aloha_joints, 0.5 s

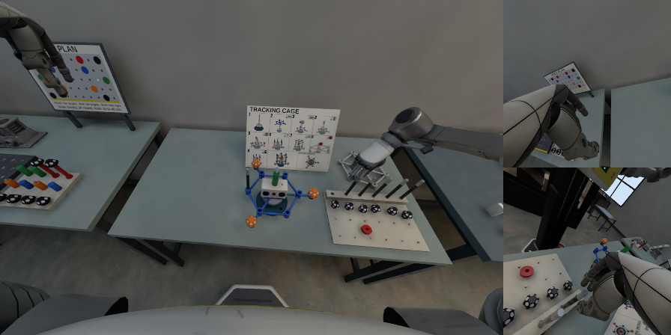R joints 61 72 -87 69 -44 79 58, 551 -401 943, -1 1 -100, -45 89 1, 26, tips 15 29 134, 26 72 135, 7 72 135, -11 43 72. L joints 89 104 -60 134 85 -91 81, 503 417 1312, 0 0 -100, -87 -49 0, 35, tips 13 -16 134, 16 -87 136, 7 -47 80, -11 -43 71. Torso joints 790. Base. Camera 132 2 1485, 64 2 -77, 3 -100 0
[1.550, 1.810, -1.049, 2.346, 1.476, -1.591, 1.416, 0.34, 0.013, -0.016, 0.134, 0.016, -0.087, 0.136, 0.007, -0.047, 0.080, -0.011, -0.043, 0.071, 1.072, 1.260, -1.516, 1.209, -0.770, 1.375, 1.010, 0.25, 0.015, 0.029, 0.134, 0.026, 0.072, 0.135, 0.007, 0.072, 0.135, -0.011, 0.043, 0.072, 0.790, 0.000, 0.000, 0.000]

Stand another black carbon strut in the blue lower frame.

[1.550, 1.810, -1.049, 2.346, 1.476, -1.591, 1.416, 0.34, 0.013, -0.015, 0.134, 0.016, -0.087, 0.136, 0.007, -0.047, 0.080, -0.011, -0.044, 0.071, 1.066, 1.252, -1.516, 1.201, -0.772, 1.369, 1.003, 0.25, 0.015, 0.029, 0.135, 0.025, 0.071, 0.135, 0.007, 0.071, 0.135, -0.011, 0.043, 0.071, 0.790, 0.000, 0.000, 0.000]
